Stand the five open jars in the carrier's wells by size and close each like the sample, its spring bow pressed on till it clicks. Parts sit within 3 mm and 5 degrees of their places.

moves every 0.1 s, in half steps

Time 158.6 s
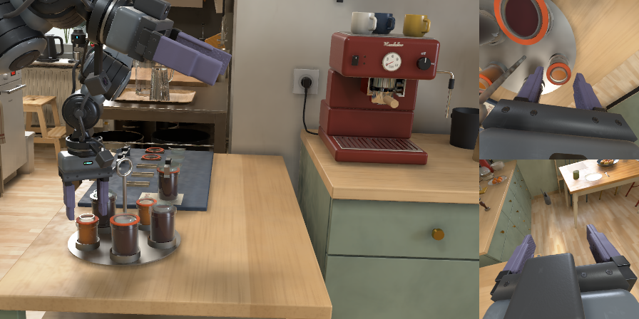C516 R494518416593536491490500400094e368541396 L426605507500600500412500452054e442502571

hold
L499488502
L497474508500498500500
L491462528500494500500
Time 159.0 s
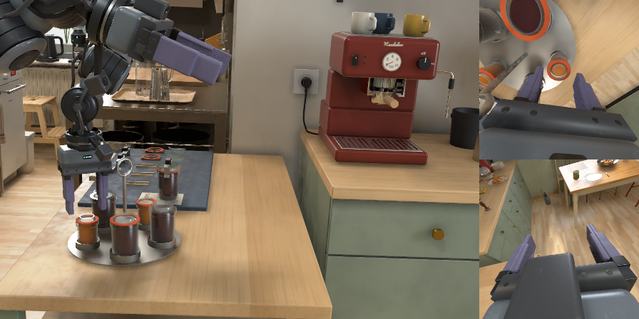C516 R494518416593536491490500400094e368541396 L426602508500600500413500451054e442500572

L484458554500490500516
L486464579500484500500
L494476597500482500500
L503488605502480501500e458464601
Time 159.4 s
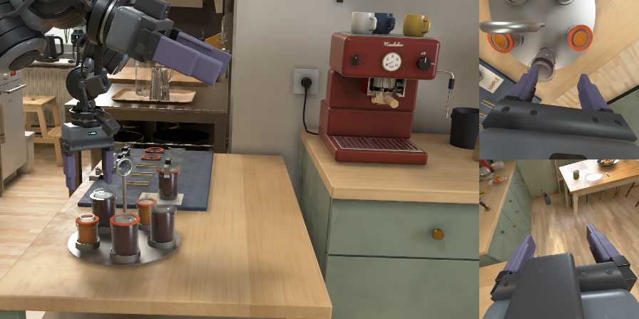C516 R494518417593536491491500400094e368541396 L424595526500600500420500440070e438494589

L512496606502480501500e449462600
L520500604500480500500e440462595
L522504605500480500500e433464588
L526508603500480500500e432468575
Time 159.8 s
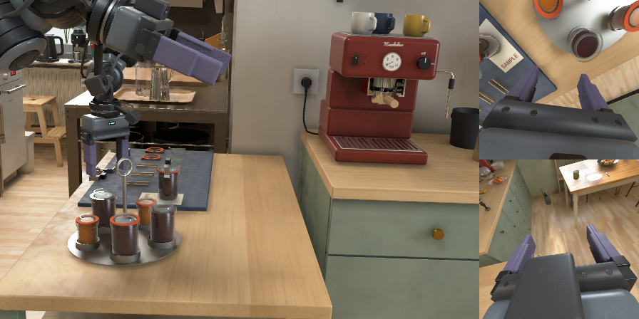C516 R494518417593536491491500400094e368541396 L428595550500600500430500429070e425486610

L526510603500480500500e432470563
L523512603500480500500e432474556
L520512604500478500500e439474546
L519512603500480500500
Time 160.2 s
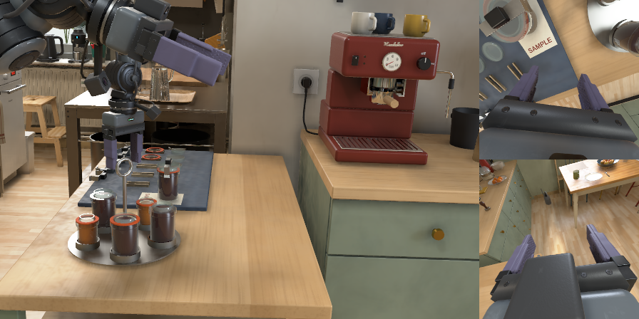C516 R494518417593536491491500400094e368541396 L434597573499600500442500418070e411480623

L520512604500480500500
L518514605500480500500
L513514604500480500500
L510512605501480498500
